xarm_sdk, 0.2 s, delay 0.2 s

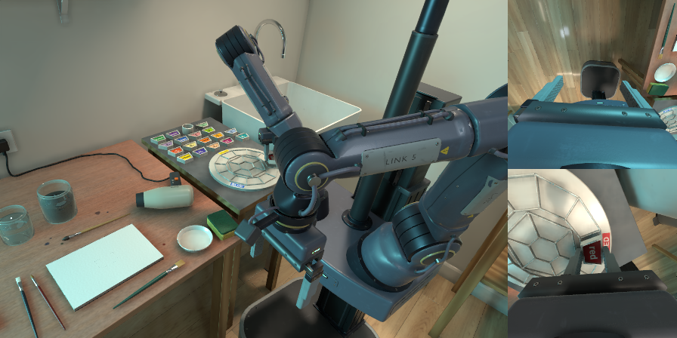R -68 -440 52, -5 4 -100, -93 35 6, 38. L 427 126 279, 0 0 -100, 0 -100 0, 110. Base. Camera 715 363 720, -55 -63 -55, -79 60 10
right.set_servo_cartesian([-68.5, -440.3, 51.6, 176.6, 1.3, -110.7])
right.set_gripper_position(291)
left.set_servo_cartesian([427.2, 126.2, 278.6, -180.0, 0.1, 0.0])
left.set_gripper_position(850)
base.move(0.0, 0.0, 0.0)

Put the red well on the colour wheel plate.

right.set_servo_cartesian([-68.9, -441.6, 49.3, 176.6, 1.3, -110.7])
right.set_gripper_position(246)
left.set_servo_cartesian([427.2, 126.1, 278.6, -180.0, 0.0, 0.0])
